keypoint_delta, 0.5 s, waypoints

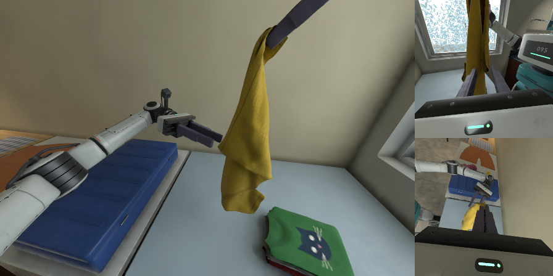R 123 -44 316, -64 68 36, 28 -23 93, 3. L 18 189 347, 82 14 -55, -53 -18 -83, 42. Base. Head 10 28. Camera 1346, 0 47 88, 100 0 0

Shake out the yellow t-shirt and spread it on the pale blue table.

R500500500501498503498500495 L525504480500500501500500501 B500500500 E500501
